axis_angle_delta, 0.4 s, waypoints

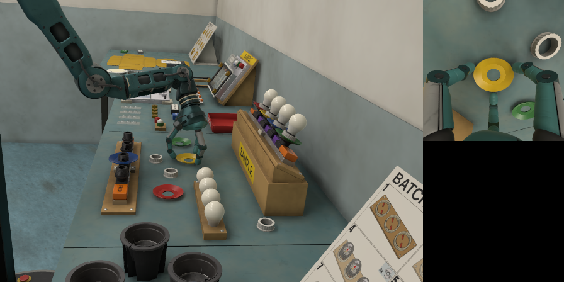R 509 152 820, 0 0 -100, -64 77 0, 78, tips 0 -47 153, 41 24 152, -41 24 152. Base. Camera 598 -1069 1318, -2 94 -34, 100 5 7

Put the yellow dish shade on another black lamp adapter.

position: 0.0 0.0 0.1; rotation: 0.49 0.24 0.84 0.2; gripper: 5.7; thumb: 0.0 1.2 0.0; index: -1.0 -0.6 0.0; middle: 1.0 -0.6 0.0
base: 0.0 0.0 0.0
